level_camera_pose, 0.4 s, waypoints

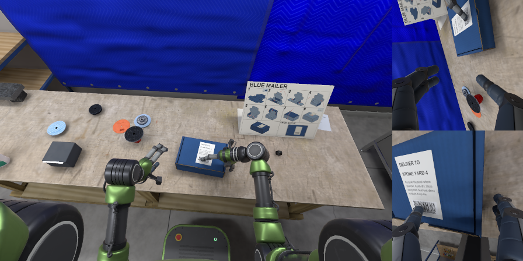R 103 821 338, -30 95 11, 93 32 -17, 126, tips 0 -75 145, 12 74 147, -12 74 147. L -147 679 308, 38 57 72, -39 81 -44, 69, tips 0 44 144, 12 -42 145, -12 -42 145. Base. Head 3 57. Camera 1792, 0 84 54, 100 0 0
R526705334470595511593532483126t500500500i500500500m500500500 L463670327538557572461581456069t500500500i500500500m500500500 B500500500 E500500

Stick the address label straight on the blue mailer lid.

R534707333470595511593531483126i500499499m500499500
